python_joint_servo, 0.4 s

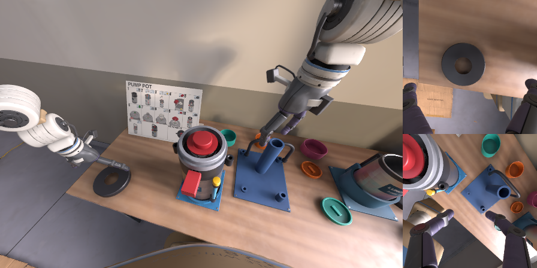R joints 145 25 -111 115 -69 42 -120, 333 -183 343, 5 3 -100, 50 -87 0, 61, tips 0 -39 146, 0 38 146. L joints 117 59 -128 117 -67 0 -128, 355 382 125, 10 -1 -100, -5 -100 0, 126, tips 0 102 126, 0 -102 129. Torso joints 484. Base. Camera 102 2 593, 68 0 -73, 1 -100 0
right.servo_j([2.531, 0.436, -1.944, 2.007, -1.213, 0.727, -2.097])
right.gripper.move(0.061)
right.move_thumb(0.000, -0.039, 0.146)
right.move_index(0.000, 0.038, 0.146)
left.servo_j([2.046, 1.022, -2.233, 2.047, -1.164, 0.003, -2.228])
left.gripper.move(0.126)
left.move_thumb(0.000, 0.102, 0.126)
left.move_index(0.000, -0.102, 0.129)
torso.move(0.484)
base.move(0.000, 0.000, 0.000)

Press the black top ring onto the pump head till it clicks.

right.servo_j([2.622, 0.621, -2.123, 2.092, -1.272, 0.735, -2.083])
left.servo_j([1.797, 1.068, -2.179, 1.929, -1.037, -0.160, -2.339])
left.move_thumb(0.000, 0.102, 0.127)
